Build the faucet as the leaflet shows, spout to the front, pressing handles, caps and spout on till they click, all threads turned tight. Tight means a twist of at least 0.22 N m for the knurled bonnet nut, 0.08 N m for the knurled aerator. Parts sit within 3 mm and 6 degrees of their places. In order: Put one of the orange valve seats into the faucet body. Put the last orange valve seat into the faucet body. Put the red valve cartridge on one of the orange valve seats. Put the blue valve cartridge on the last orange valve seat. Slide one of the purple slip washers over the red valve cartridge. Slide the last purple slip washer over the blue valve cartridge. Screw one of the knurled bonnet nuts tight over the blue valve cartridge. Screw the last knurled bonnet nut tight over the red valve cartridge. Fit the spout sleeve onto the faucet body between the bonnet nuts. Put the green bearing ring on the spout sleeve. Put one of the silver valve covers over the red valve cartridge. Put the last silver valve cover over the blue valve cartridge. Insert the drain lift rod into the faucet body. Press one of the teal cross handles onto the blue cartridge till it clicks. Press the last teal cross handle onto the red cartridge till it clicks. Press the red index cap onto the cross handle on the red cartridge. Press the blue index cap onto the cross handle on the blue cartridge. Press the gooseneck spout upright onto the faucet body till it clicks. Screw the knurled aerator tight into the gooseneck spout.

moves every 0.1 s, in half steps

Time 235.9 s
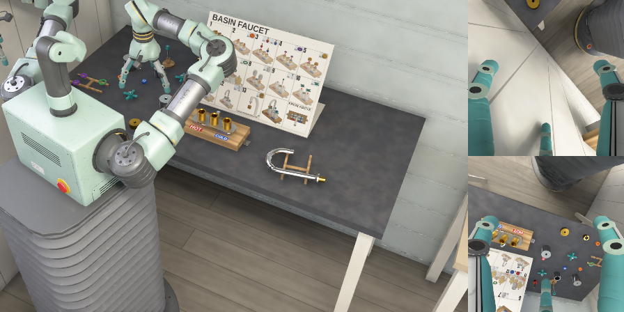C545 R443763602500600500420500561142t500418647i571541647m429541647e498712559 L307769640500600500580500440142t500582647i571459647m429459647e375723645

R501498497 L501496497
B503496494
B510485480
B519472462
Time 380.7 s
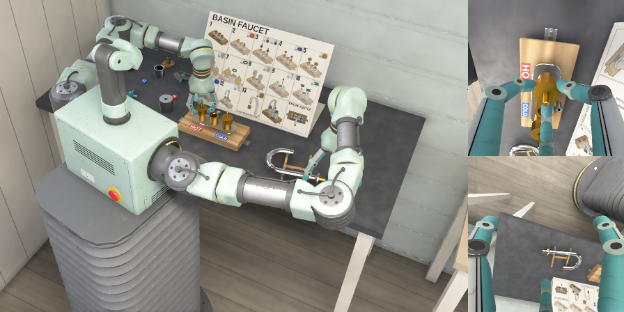C545 R579772517500600500420500561142t500418647i571541647m429541647e564733451 L484816630499600500493500600035t500526645i522487646m478488646e414748641

L496496500499642498500
L496496500499642498500i482513490m521509490
L497496499499644498500
L497496499502644499500
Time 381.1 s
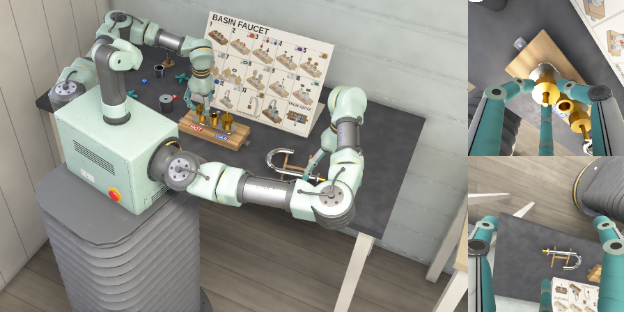C545 R579772517500600500420500561142t500418647i571541647m429541647e564733451 L484816630500600499569501572035t500526645i522487646m478488646e415743641

L497496499502644499500
L497496499500642500500
L496496500500642500500
L496496500500642500500
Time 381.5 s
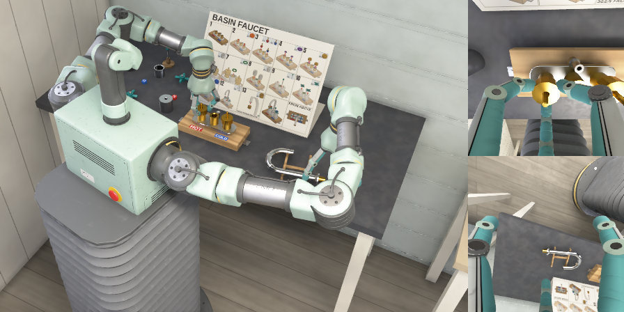C545 R579772517500600500420500560142t500418647i571541647m429541647e564733451 L483816630500600500600500496035t500526645i522487646m478488646e416739640

L497496499500644500500
L497496499500644500500
L497496499500642500500
L497496499499642498500
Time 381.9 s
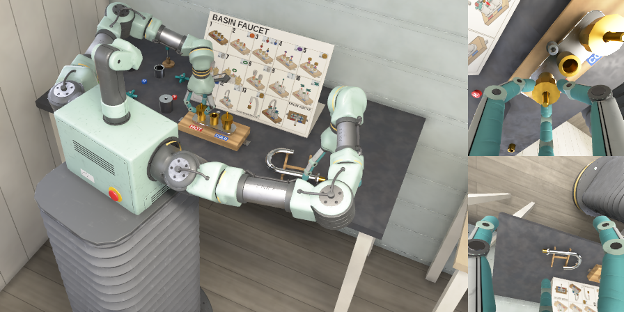C545 R579772517500600500420500561142t500418647i571541647m429541647e564733451 L483816630500600500564500423035t500526645i522487646m478488646e417736640

L497496499500642500500
L497496499500644500500
L497496499500644500500
L497496499500644500500i482514490m521508490
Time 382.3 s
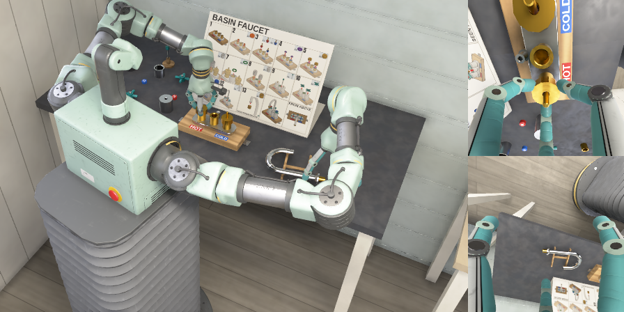C545 R579772517500600500420500561142t500418647i571541647m429541647e564733451 L483816631500600500485500401035t500526645i522487646m478488646e418733639

L497496499500642500500
L497496499500642500500
L499496498500620500500t500492498i490507496m511505496
L499496498500580500500t500499500i499500500m500501500
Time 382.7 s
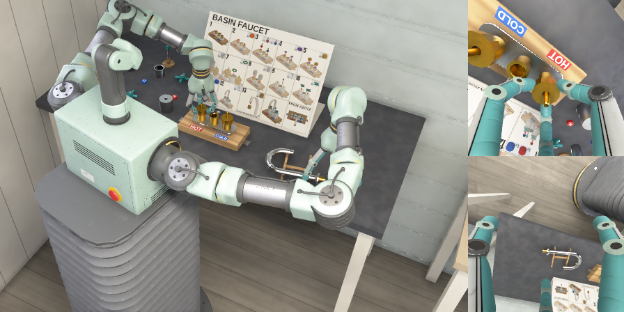C545 R579772517500600500420500561142t500418647i571541647m429541647e564733451 L483816631500600500420500440036t500526646i523487646m478488646e418730639

L498496497500514500500t500501500i501499500m498500500
L496496498500444500500t500502500i502499500m498498500
L497498499500394500500t500503499i502499499m499498499
L496498500500368500500
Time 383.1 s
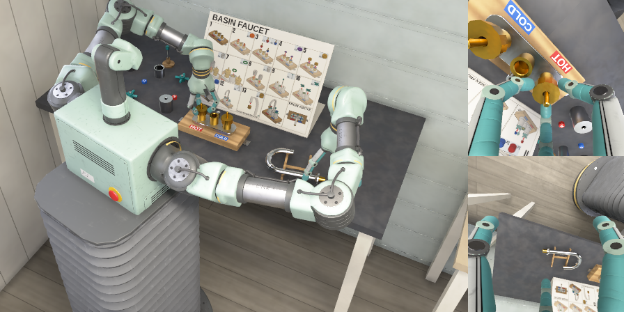C545 R579772517500600500420500561142t500418647i571541647m429541647e564733451 L484816630500600500442500418042t500529646i525486646m475485646e418731639

L496498500500360500500t500500499i501499500
L496498500500358500500t500499500m499500500
L497498499500356500500
L497498499500356500500t500501501i501500501m498499501
